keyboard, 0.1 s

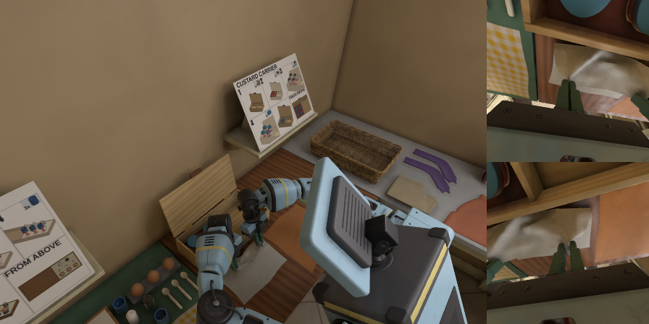R 66 1053 737, 23 95 -21, 67 0 75, 9. L -32 1050 623, 23 95 -21, 66 1 75, 2. Base. Camera 1141, 0 65 76, 100 0 0

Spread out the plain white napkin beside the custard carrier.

R> d5 f3 s4 i1 j1 x4 L> d5 f3 s4 i1 j1 x2
